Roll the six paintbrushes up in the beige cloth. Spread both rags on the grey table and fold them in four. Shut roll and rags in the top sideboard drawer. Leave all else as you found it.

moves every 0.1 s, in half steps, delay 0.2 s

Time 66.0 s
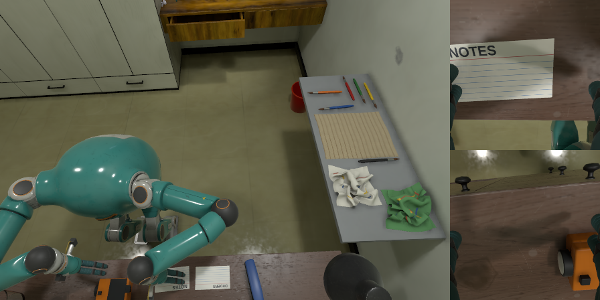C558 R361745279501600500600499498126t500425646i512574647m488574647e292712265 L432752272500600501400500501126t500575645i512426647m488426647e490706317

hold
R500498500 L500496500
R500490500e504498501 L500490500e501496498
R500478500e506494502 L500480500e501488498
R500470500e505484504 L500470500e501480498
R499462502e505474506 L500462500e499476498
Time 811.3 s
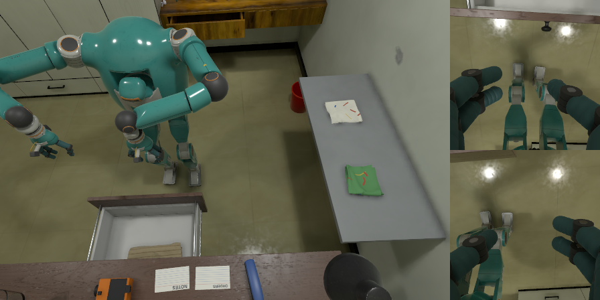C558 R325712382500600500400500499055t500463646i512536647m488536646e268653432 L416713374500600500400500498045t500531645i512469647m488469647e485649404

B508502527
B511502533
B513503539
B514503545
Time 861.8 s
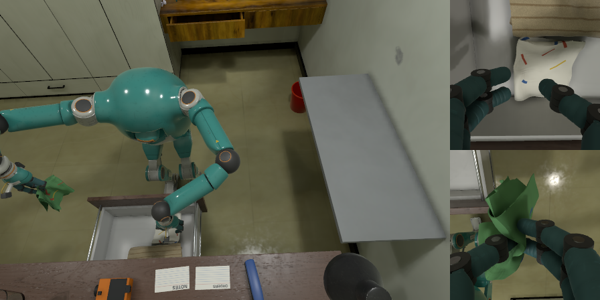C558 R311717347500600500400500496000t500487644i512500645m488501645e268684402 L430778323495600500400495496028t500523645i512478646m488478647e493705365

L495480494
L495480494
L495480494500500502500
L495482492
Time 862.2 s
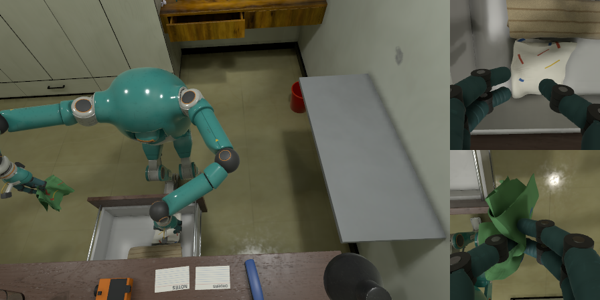C558 R311717347500600500400500496000t500487644i512500645m488501645e268684402 L429773322494600500400494496028t500523645i512478646m488478647e493703365

L497484494
L498490498
hold
L500500500
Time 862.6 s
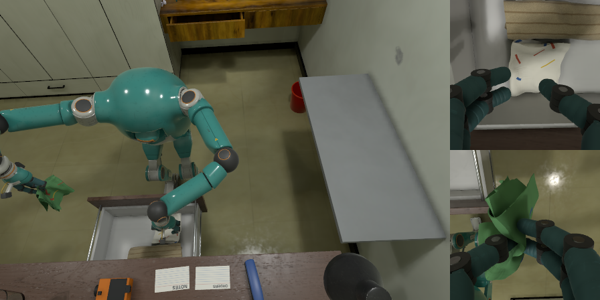C558 R311717347500600500400500496000t500487644i512500645m488501645e268684402 L428770320493600500400493496028t500523645i512478646m488478647e492702365

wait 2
R512502497 L502494502500498500500
R523504494 L504486504500494500500
R529504491 L508482503500492498500
R529504491 L508482503500492498500
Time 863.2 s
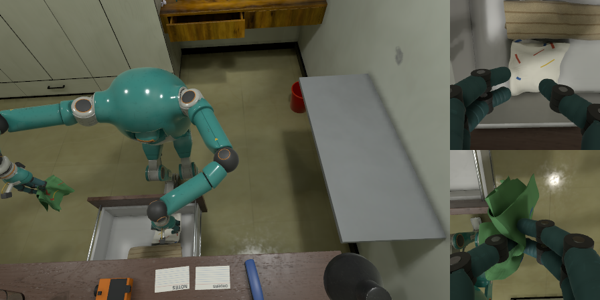C558 R312717346500600501400500496000t500487644i512500645m488501645e268684401 L428769320493600500400493495028t500523645i512478646m488478647e492701365

R529504491 L508482503500492498500
R529504491 L508482503500492498500
R531504491e512498479 L506482503500492498500
R531504491498500500500 L506482503502490498500
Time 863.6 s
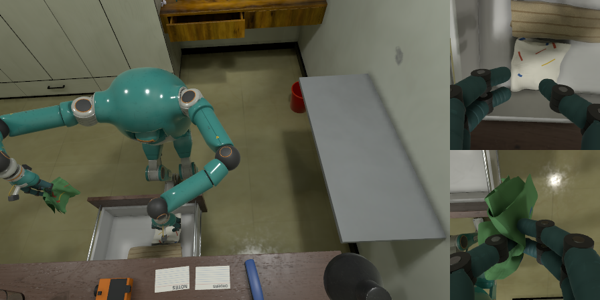C558 R318718345500600501400500496000t500487644i512500645m488501645e270685396 L430765321494600500401494489028t500523645i512478646m488478647e494699366

R533504491 L508480503502490498500e500482502
R533506491 L508480503500490498500
R533506491 L508480503500490498500
R533506491 L511482505502492498500
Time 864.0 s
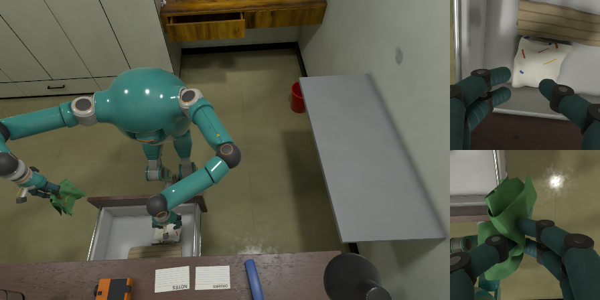C558 R325719342500600500400499496000t500487644i512500645m488501645e273685390 L431761322496600500402496482028t500523645i512478646m488478647e494696366

R533504491 L509478505502492498500
R535504490 L509478505500490498500
R535504490 L508478503500488498500
R535506490 L510478503500490498500
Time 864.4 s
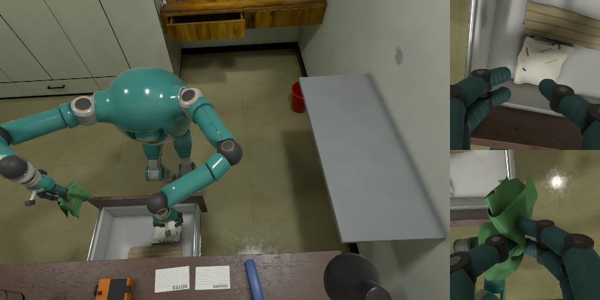C558 R332720340500600500400500496000t500487644i512500645m488501645e277686384 L434756323497600500403497476028t500523645i512478646m488478647e496693367

R537506490 L511480505502490498500
R537508490 L511482505502486498500
R535510490e520498480 L513484505500484498500
R535512492e518492484 L517486506500484498500
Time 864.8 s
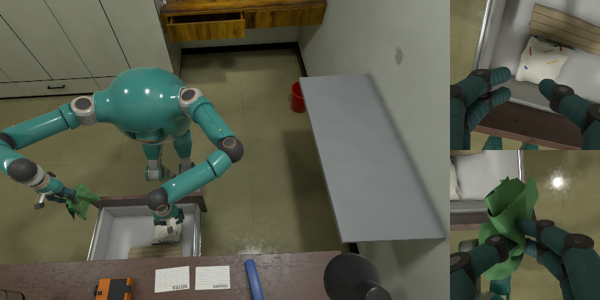C558 R340721338500600500400500496000t500487644i512500645m488501645e282687378 L436752324499600500405499468028t500523645i512478646m488478647e497691368

R538514494e518494484 L519490506500480500500
R538516494 L519492506500478500500
R535518492 L519492506502478500500
R535518492 L519492508502478500500
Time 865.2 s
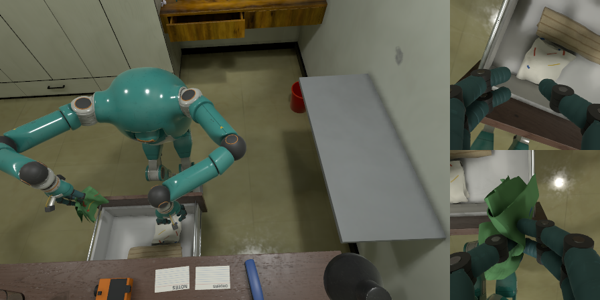C558 R348724337500600500400500496000t500487644i512500645m488501645e287686373 L439749325500600499411499455028t500523645i512478646m488478647e499689370

R536520494 L521494508500476500500
R538518496 L523494508500476500500
R538518494 L521494506500478500500
R538518494 L521494508500478500500e516490515
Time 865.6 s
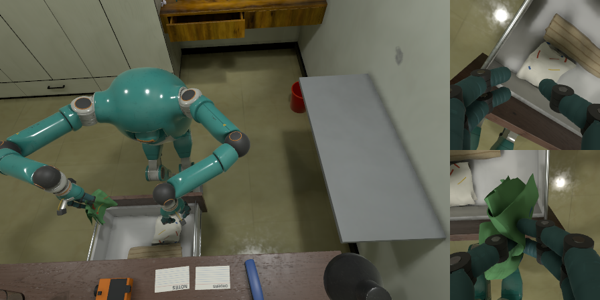C558 R356728335500600500400500496000t500487644i512500645m488501645e292688368 L443747327500600500420500440028t500523645i512478646m488478647e503688373

R538520494 L521494508500476500500e514486515
R538520494 L521492506502476500500
R538518494 L521494508502476500500
R538516494 L521492508500476500500
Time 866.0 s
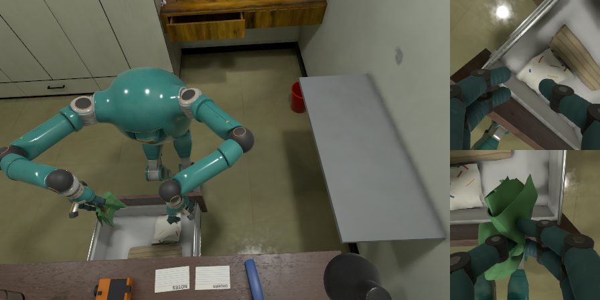C558 R365732334500600500400500496000t500487644i512500645m488501645e298690364 L448746328500600499432499427028t500523645i512478646m488478647e506686376

R538518494 L521492508500478500500
R536520494 L521492506500478500500
R536520494 L521494506500476500500
R538518494 L521494508500476500500
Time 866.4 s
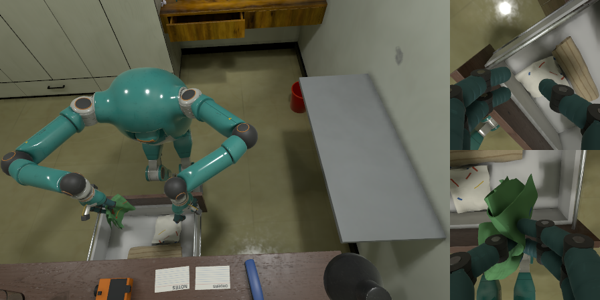C558 R373736333500600500400500496000t500487644i512500645m488501645e305692360 L453744330500600500446500416028t500523645i512478646m488478647e510685379

R536520494 L519494508502480500500
R534522497 L517494504502482500500
R530524497e523502492 L514496503500482500500
R528526497e523506492 L512498503500486500500
